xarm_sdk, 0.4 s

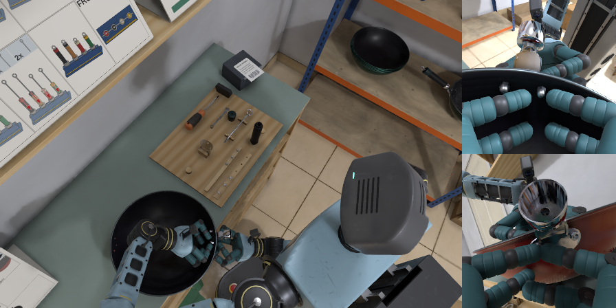R 262 193 62, 53 79 32, 84 -44 -32, 0, tips 19 -5 108, 19 8 109, -19 -8 103, -19 -12 121. L 268 195 61, -46 -68 -57, -87 47 14, 12, tips 19 14 109, 19 -15 109, -19 -14 109, -19 14 109. Base. Camera 105 348 1090, 32 -34 -88, -60 -80 9
right.set_servo_cartesian([261.7, 192.6, 62.1, -45.0, -63.4, -75.7])
right.set_gripper_position(0)
right.move_thumb(18.6, -5.0, 107.7)
right.move_index(18.6, 8.0, 108.7)
right.move_middle(-18.6, -8.2, 103.1)
right.move_ring(-18.6, -12.1, 121.0)
left.set_servo_cartesian([267.9, 194.7, 60.5, 166.1, -53.8, -107.4])
left.set_gripper_position(93)
left.move_thumb(18.6, 13.8, 109.3)
left.move_index(18.6, -14.6, 108.5)
left.move_middle(-18.6, -13.7, 108.7)
left.move_ring(-18.6, 13.7, 108.8)
base.move(0.0, 0.0, 0.0)

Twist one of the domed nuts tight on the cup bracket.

right.set_servo_cartesian([262.0, 193.1, 62.3, -45.0, -63.4, -75.7])
right.move_thumb(18.6, -4.0, 107.5)
right.move_index(18.6, 5.5, 107.3)
right.move_middle(-18.6, -9.7, 102.4)
right.move_ring(-18.6, -10.8, 120.7)
left.set_servo_cartesian([268.2, 194.9, 59.3, 176.8, -55.3, -121.3])
left.set_gripper_position(3)
left.move_thumb(18.6, 6.8, 109.3)
left.move_index(18.6, -6.8, 109.2)
left.move_middle(-18.6, -5.9, 109.4)
left.move_ring(-18.6, 5.8, 109.5)
base.move(0.0, -0.1, 0.0)
